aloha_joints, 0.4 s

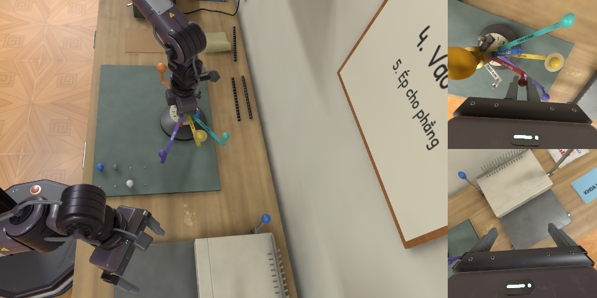R joints 20 7 -21 100 -1 -91 29, 596 -125 281, 48 -5 -88, -10 -99 0, 110. L joints 88 43 -113 74 -66 5 -25, 548 307 186, 0 0 -100, 54 -84 0, 16. Torso joints 900. Base. Camera 672 -252 984, 3 52 -85, 96 22 16
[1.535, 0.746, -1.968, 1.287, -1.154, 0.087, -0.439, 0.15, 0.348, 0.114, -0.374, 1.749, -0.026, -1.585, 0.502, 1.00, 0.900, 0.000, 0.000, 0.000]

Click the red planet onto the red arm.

[1.510, 0.725, -1.972, 1.249, -1.134, 0.090, -0.450, 0.00, 0.354, 0.111, -0.374, 1.737, -0.026, -1.583, 0.501, 1.00, 0.900, 0.000, 0.000, 0.000]
